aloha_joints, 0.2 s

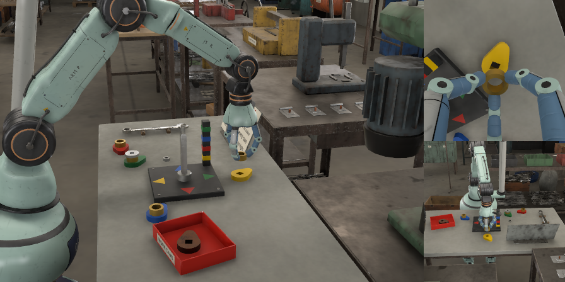R joints -9 23 91 -2 55 74, 504 82 79, 1 0 -100, 44 -90 0, 29, tips 0 -21 146, 21 12 146, -19 11 146. Torso joints 162. Base. Camera 186 -1155 640, 17 91 -38, 98 -19 0
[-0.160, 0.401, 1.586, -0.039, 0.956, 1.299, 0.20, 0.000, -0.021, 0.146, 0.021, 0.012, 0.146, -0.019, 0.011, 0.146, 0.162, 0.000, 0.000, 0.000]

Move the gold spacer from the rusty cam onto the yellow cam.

[-0.159, 0.413, 1.595, -0.039, 0.935, 1.299, 0.10, 0.000, -0.011, 0.142, 0.007, 0.003, 0.140, -0.008, 0.004, 0.141, 0.162, 0.000, 0.000, 0.000]
